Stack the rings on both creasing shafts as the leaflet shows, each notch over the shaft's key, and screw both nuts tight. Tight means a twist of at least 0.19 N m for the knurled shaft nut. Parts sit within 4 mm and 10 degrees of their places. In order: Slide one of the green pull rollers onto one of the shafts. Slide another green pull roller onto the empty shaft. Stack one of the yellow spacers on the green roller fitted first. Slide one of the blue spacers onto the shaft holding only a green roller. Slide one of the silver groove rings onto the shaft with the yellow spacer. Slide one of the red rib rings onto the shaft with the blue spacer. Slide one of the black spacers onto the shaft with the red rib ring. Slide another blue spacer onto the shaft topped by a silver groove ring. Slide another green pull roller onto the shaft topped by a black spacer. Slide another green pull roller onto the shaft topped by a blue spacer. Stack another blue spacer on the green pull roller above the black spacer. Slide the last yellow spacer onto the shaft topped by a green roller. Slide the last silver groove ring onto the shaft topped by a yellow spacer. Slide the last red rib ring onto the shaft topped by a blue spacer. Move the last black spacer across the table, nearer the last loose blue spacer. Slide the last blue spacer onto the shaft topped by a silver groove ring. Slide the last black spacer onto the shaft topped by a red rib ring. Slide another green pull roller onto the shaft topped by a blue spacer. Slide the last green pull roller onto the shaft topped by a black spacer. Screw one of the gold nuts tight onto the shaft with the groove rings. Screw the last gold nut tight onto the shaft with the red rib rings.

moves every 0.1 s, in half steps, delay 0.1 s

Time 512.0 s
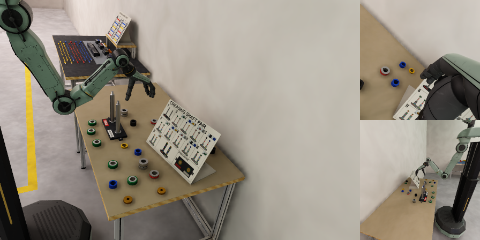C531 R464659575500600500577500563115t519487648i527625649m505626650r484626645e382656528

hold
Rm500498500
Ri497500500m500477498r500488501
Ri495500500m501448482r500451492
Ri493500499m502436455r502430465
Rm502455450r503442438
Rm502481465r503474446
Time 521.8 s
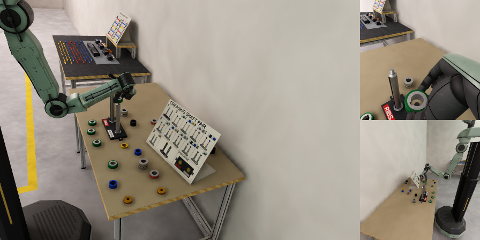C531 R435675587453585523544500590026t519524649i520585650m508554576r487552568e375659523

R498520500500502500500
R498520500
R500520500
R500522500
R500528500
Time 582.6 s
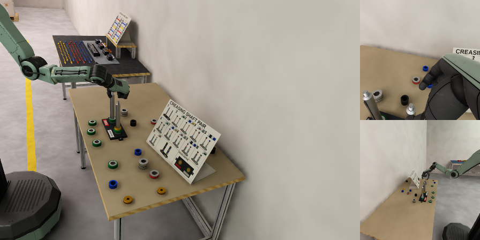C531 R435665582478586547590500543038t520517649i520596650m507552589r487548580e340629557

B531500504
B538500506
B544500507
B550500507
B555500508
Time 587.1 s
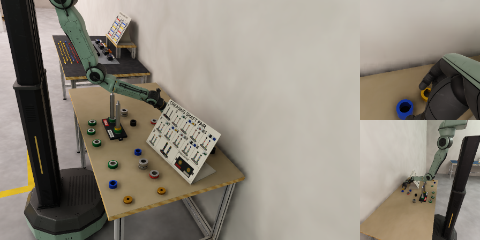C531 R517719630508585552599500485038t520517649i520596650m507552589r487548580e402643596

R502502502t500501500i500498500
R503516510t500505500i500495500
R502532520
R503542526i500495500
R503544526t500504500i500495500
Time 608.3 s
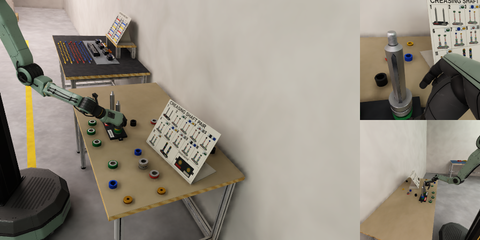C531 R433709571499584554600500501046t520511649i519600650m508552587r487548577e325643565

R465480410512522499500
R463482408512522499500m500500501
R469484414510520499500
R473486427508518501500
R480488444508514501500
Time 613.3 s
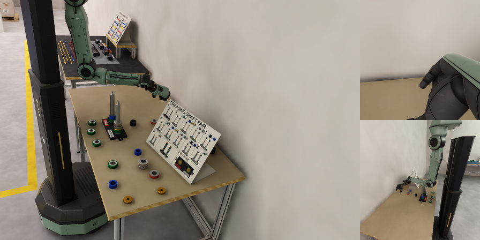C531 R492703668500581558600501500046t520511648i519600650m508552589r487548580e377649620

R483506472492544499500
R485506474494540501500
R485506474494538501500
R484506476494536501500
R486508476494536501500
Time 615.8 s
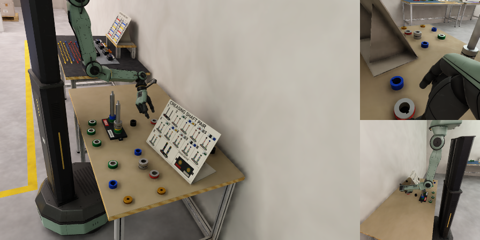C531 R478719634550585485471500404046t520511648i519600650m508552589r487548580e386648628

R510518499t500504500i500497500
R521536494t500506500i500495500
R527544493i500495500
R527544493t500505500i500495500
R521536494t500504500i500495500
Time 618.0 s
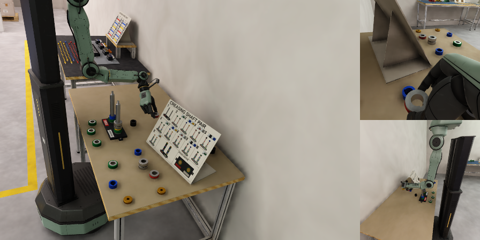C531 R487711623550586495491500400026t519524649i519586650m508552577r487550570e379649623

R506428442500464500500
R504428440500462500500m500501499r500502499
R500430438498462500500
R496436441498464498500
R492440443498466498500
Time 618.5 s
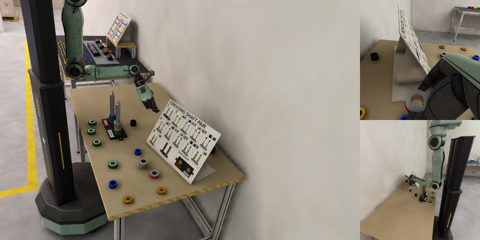C531 R487692608548587514527501404027t519524649i519586650m508554575r487552568e363649618

R486442446498468498500
R481446450498470498500
R471454453500474498500
R462458456500476496500
R454462463500476496500
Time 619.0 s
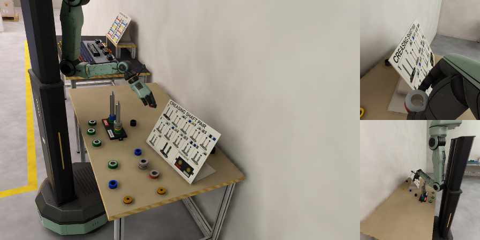C531 R480678594543586527552500415027t519524649i519586650m508554575r487552568e354648624

R443468472500478498500
R434474481500480498500
R431478489500480498500
R428480496500482498500
R425486502502482500500
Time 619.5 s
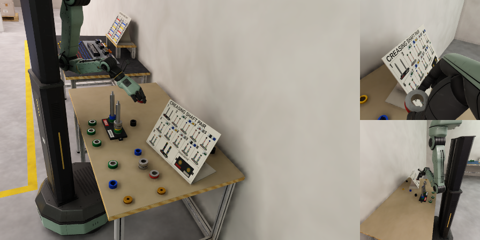C531 R462671590539585536568499427027t519524649i519586650m508554575r487552568e347645637

R425488504502482500500
R427490508500484500500
R430494515500484502500
R432494517502484502500
R434494515502486502500t504523495
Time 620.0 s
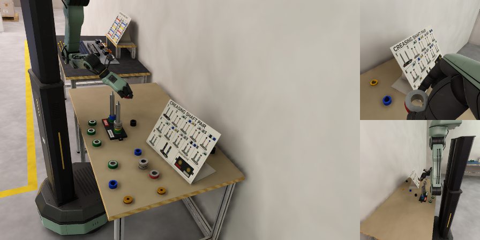C531 R442668593534585541578499438027t519524649i519586650m508554575r487552568e349640655

R436498515500486502500
R440498518500486502500
R442498518502486502500
R442500520502486504500
R442502520502488504500
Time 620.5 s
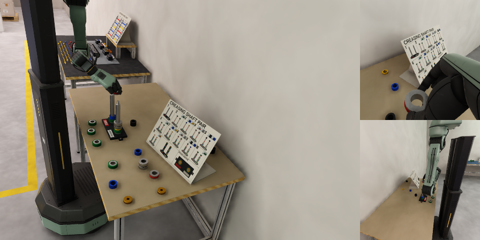C531 R425667598529585544585498448027t520524649i519586650m508554575r487552568e362637667

R443502522502488502500
R453504525502488502500
R465506525502490504500
R478506520
R489504511504496502500
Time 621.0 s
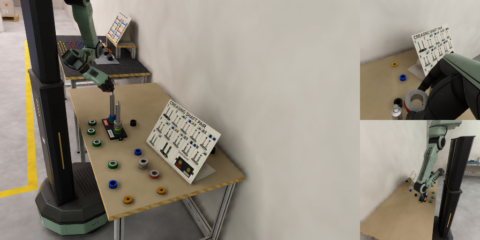C531 R414667604525586546589498455027t520524649i519586650m508554575r487552568e377634673

R496502502
hold
hold
hold
hold
hold
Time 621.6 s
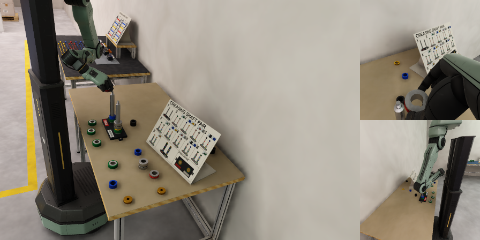C531 R413668604523585547590500456027t520524649i519586650m508554575r487552568e376635672

R498502500
hold
hold
hold
R512504521
R524510543
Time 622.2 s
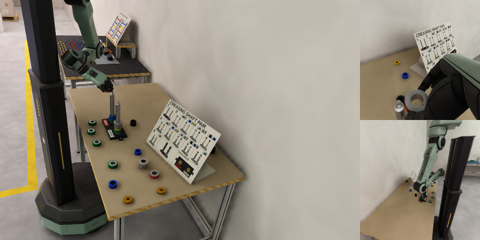C531 R413668605524585547590500456027t520524649i519586650m508554575r487552568e375634674

R525512547
R520514538498502500500
R512518523
R505522509
R502522500500500500500
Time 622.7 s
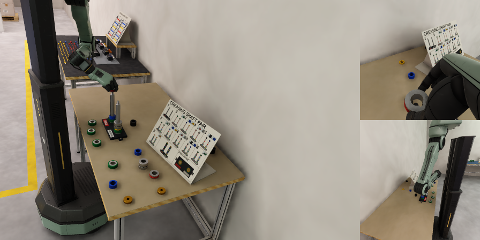C531 R418673615523585547589500455027t520524649i519586650m508554575r487552568e363627683

R500522500
R500520500
R500518500t501523495
R500518500
R500520500
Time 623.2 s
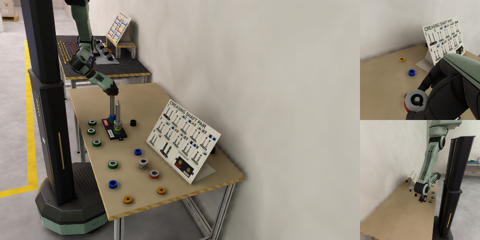C531 R419679615523585547590500456027t520524649i519586650m508554575r487552568e363627682

R500526500
R500534500
R498544500
R498554500
R500566500
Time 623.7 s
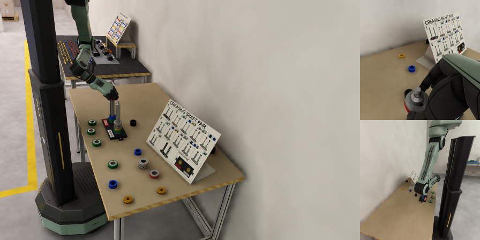C531 R419689615523585547590500455026t519524649i519586650m508554575r487552568e364628681

R500574500
R498576498
R498574500
R500562500
R500550500
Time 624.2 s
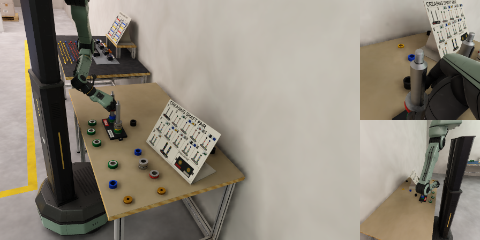C531 R419710615523585547590500456026t519524648i519586650m508554575r487552568e364632676

R498532498
R498516498
hold
R500500500
hold
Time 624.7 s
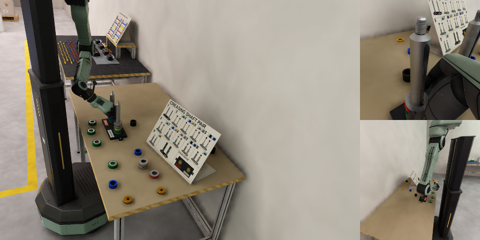C531 R419716614523585547590500455027t519524649i519586650m508554575r487552568e364633674

hold
Rt502512498i502488498
Rt500499500i500499500
Ri500501500
hold
Rt500499500i500501500
hold
R500498500t500495500i500505500m500500501r500500501
R493494487t500493500i500509499m500499506r500498505
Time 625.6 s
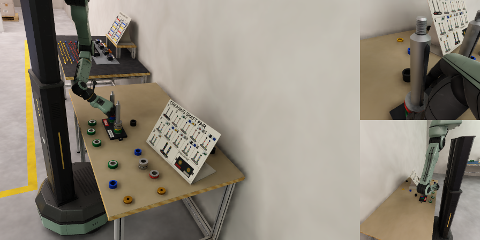C531 R419716614523585547590500455031t519521649i519589650m508554575r487552568e364633674

R485486468t500495500i500507499m500499507r500499506
R478476445498508502500t500499500i500503500m500500507r500499506
R474470425493516505500m500500507r500499506
R482466408487528509500m500500506r500498505
R493466395482540514500m500499505r500498504
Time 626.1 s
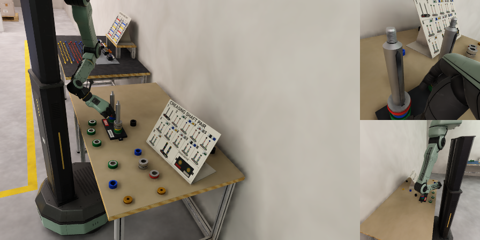C531 R414710600525588541585500447039t519517649i519596650m508553586r487550577e376636671

R506470404482538516500
R520476428487530513500
R529480439489524509500
R536480443489520507500
R544480448491518507500
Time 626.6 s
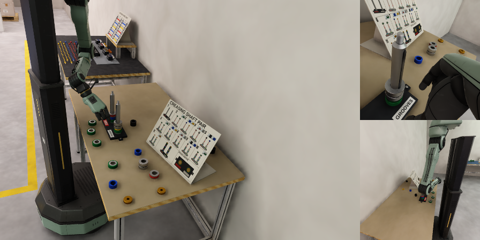C531 R418703577524594523566501425038t519517649i519596650m508552589r487548580e361637666

R547482453493516505500
R551482457494516503500
R556482462494516503500
R559482470496518504500
R560484480498518504500
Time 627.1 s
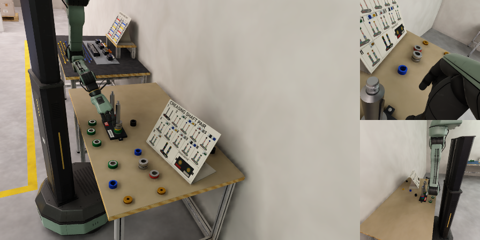C531 R431699565522596514553500415038t519517649i519596650m508552589r487548580e351642650

R562488488498520502500
R562490500498520502500
R561492512498520500500
R556496522500522500500
R553500532500522498500
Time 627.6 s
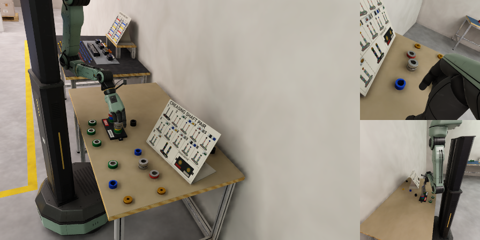C531 R448696565522597508536500407038t519517649i519596650m508552589r487548580e350646634

R550500537500522498500
R546502545500524498500
R543504549500524496500
R541506555502524496500
R538508564502526496500
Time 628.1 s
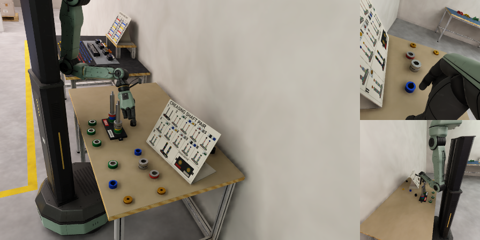C531 R461696576526597502513499401038t519517649i519596650m508552589r487548580e356648623

R535510572503528494500
R526514577503528494500
R516518582501530492500
R503520587501530490500
R481524588501530488500
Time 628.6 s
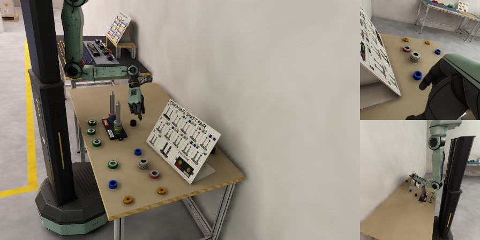C531 R469700597532594493485498401038t519517649i519596650m508552589r487548580e366649618

R459526586499530488500
R440530578499528488500
R426534569499524486500
R422540554497520488500
R423546540497518490500
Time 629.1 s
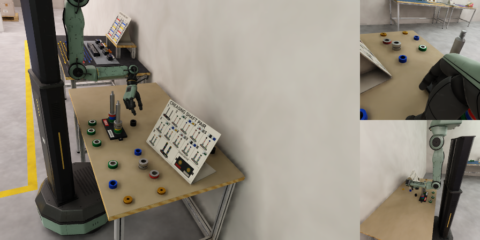C531 R455707618543588480460499408038t519517649i519596650m508552589r487548580e366649615

R443548526499514492500
R471544511
R490532501502502502500
R498516498
hold
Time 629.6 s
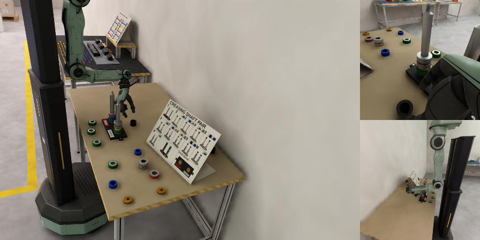C531 R445717623546585474452499412038t519517649i519596650m508552589r487548580e366649614

R498500500502500500500
hold
R500500500
hold
hold
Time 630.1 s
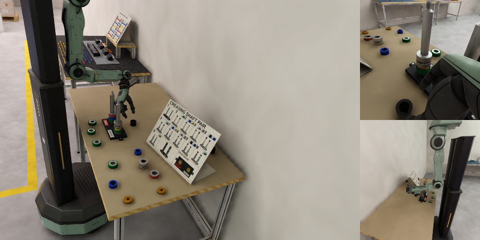C531 R445717623546585475452500412038t519517649i519596650m508552589r487548580e365649614

hold
R502498498
hold
R500500500
hold
R500502500t500501500i500499500
R508516497500504500500t500505500i500495500
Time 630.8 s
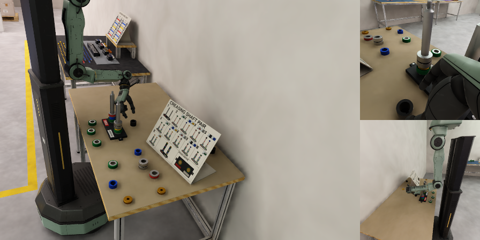C531 R445717622546585475452500412038t519517649i519596650m508552589r487548580e365649614

R517534492500506500500
R523544490t500504500i500495500
R523546488500502500500t500504500i500494500
R519536490500502500500i500494500
R511524491t500504500i500494500
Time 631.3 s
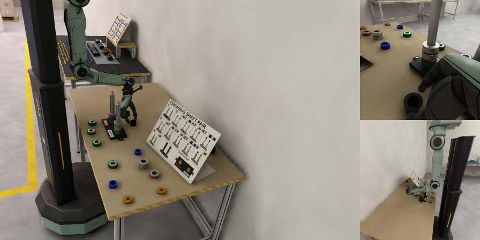C531 R451728620545585473449500414027t519523649i520588650m508552589r487548580e372649619

R507512495t500504500i500494500
Rt500504500i500494500
Rt500504500i501494500
Rt501503499i501496499
Rt501510498i502489497m500500498r500500498
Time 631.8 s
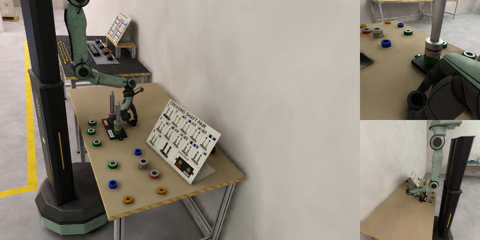C531 R452730619545585473449500414021t519527649i520582651m508552589r487548580e372649619

Rt501517496i502483495m500500496r500500496
Rt502520496i503481495
Rm500500496r500500496
R500498500m500500496r500500497
R500478498i502481495m500500496r500500497
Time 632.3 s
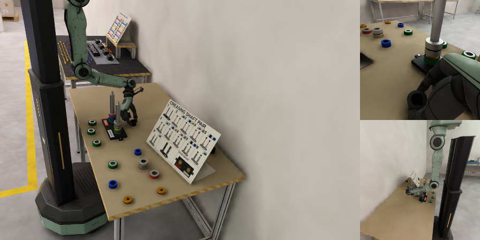C531 R452730619545585473449500414019t519528649i521581650m508552584r487548574e372649619

R505456492500498500500m500500496r500501497
R523442472500490500500
R542438446500482500500m500500496r500501497
R554442427500476500500
R563450420498472500500m500501497r500501497
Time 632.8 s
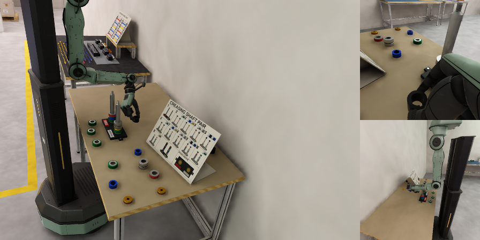C531 R460715609547586480460500408019t519528649i520581650m508552578r487550570e365649616

R561454420498470498500
R556456421498470498500
R552456425498470498500t503519496m500501499r500502499
R546452428496468496500
R537450432496466496500
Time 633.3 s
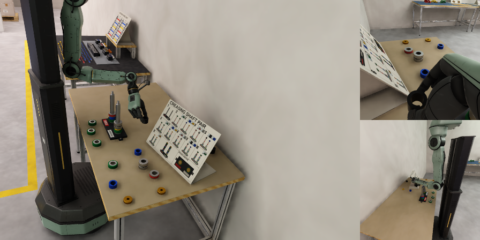C531 R475703588551586495489501401020t519528649i520581650m508554576r487552567e360649619

R524448442498464496500
R509446453498466496500
R496444465498468496500
R482444478498468496500
R471446487501468494500
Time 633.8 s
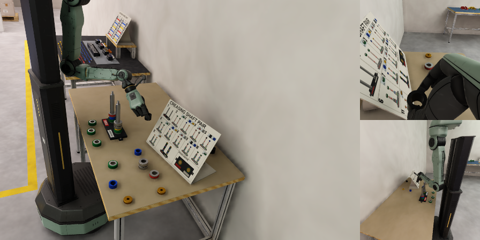C531 R476688577551585512522500402020t519528649i520581650m508554575r487552567e355648625

R460448496501468494500
R451448503500468496500
R442450512500468498500
R436454517500468498500
R433460521500468498500
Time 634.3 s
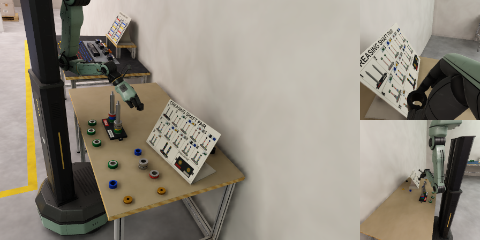C531 R462674579548583528550500414020t519528649i520581650m508554575r487552567e348645638

R431466525502470500500
R431472527502470500500
R431478529500470500500
R431484529500472502500
R430486531502472502500
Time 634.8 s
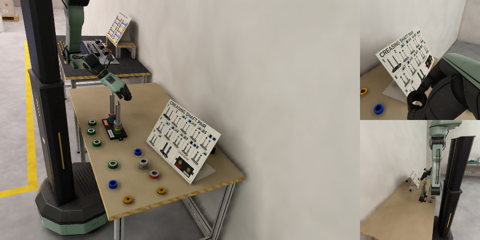C531 R442666587539583539572499431020t519528649i520581650m508554575r487552567e351641654

R430490533502472504500
R428496535500470504500
R428498537500470504500
R427502541500472504500
R429506543499472506500
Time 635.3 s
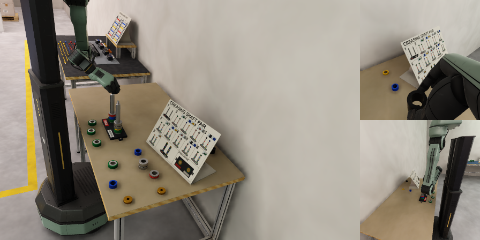C531 R422664597527585545587498451020t519528649i520581650m508554575r487552567e366638665

R448510539502478504500
R471512529502486504500
R486508517502492504500
R495504506
hold
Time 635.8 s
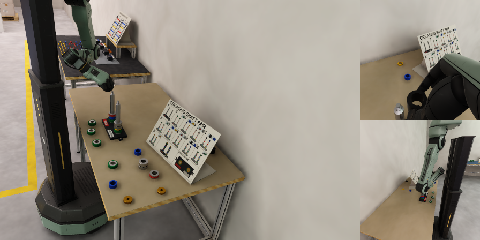C531 R414666604520586547592499462020t519528649i520581650m508554575r487552567e373637669

hold
hold
Rt504519496
R505504513
R515510534502504500500
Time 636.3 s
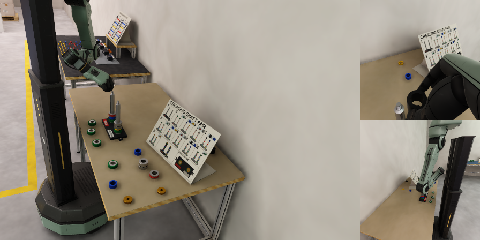C531 R415666605520585548592500462020t521528649i520581650m508554575r487552567e372636669

R519514546
R517518546500504500500
R513520533
R507522515
R502524502500502500500t501519495
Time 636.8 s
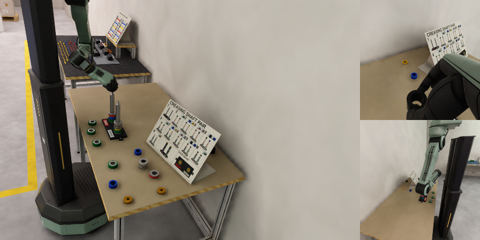C531 R418671615521585548591501460020t521528649i520581650m508554575r487552567e362629680

R502524500
R502520500
R500520500
R498520500
R498520500
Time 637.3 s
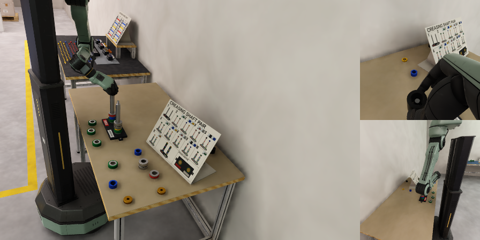C531 R419678615521585548591501459020t520529648i520581650m508554575r487552567e362629680

R500524500
R500530502
R498542502
R498556500
R500572500
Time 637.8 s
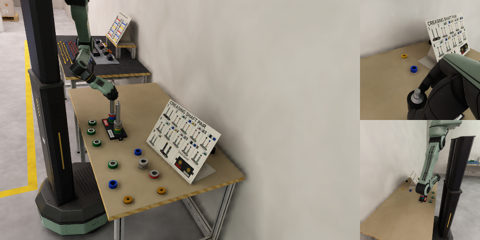C531 R419688615521585548591501459020t520529648i520581650m508554575r487552567e362629679

R500584502
R498580502
R498568500
R498550500
R498530502
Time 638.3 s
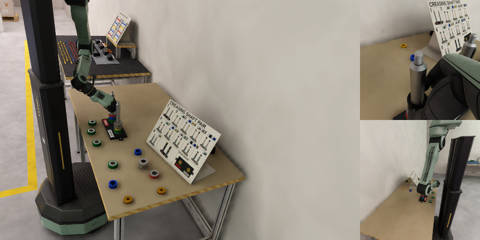C531 R419708615521585549591501459020t520529648i520581650m508554575r487552567e363632675

R498514502
hold
hold
Rt502513497i502485496
R500498500t501505499i501495499
R500498500500500500500t500499500i500501500
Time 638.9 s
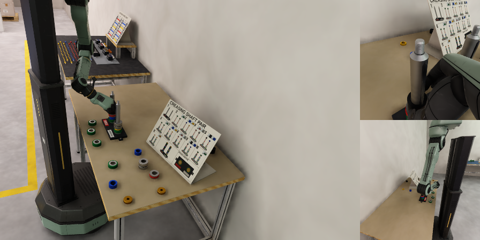C531 R419709615521585548591500459020t520529648i520582650m508554575r487552567e363633675

hold
Rt500499500
Ri499500500
Rt500497500i499502500
R493494487t500493500i499508499m500499504r500498504
